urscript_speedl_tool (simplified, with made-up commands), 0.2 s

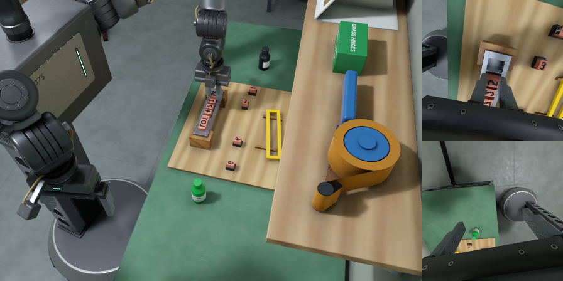R -275 693 383, 1 100 0, -99 1 11, 110. L -17 984 966, 0 100 0, 96 0 -26, 22. Camera 1070, -2 79 62, 100 3 0

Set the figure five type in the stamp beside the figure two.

right: speedl(in_tool([0.000, 0.000, 0.000, 0.00, 0.00, 0.00]), a=5)
right: rq_move(0)
left: speedl(in_tool([-0.001, 0.000, 0.010, 0.00, 0.00, 0.00]), a=5)
left: rq_move(170)
